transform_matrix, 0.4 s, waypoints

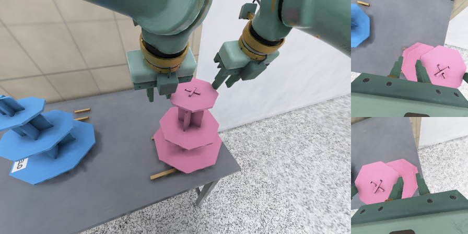R 490 -134 277, 41 13 -90, 29 -96 -1, 34. L 437 40 276, 40 17 -90, 33 -94 -3, 34. Base. Head 0 46. Camera 176 0 464, 70 0 -72, 0 -100 0
right matrix: 0.862 0.295 0.412 0.490 0.263 -0.956 0.133 -0.134 0.433 -0.007 -0.901 0.277; gripper: 0.034
left matrix: 0.855 0.330 0.400 0.437 0.285 -0.943 0.169 0.040 0.433 -0.030 -0.901 0.276; gripper: 0.034
base: 0.000 0.000 0.000
head: -0.001 0.798

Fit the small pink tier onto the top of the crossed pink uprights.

right matrix: 0.891 0.302 0.338 0.488 0.272 -0.953 0.134 -0.128 0.363 -0.028 -0.932 0.244; gripper: 0.036
left matrix: 0.885 0.319 0.339 0.438 0.294 -0.948 0.123 0.036 0.360 -0.009 -0.933 0.244; gripper: 0.036
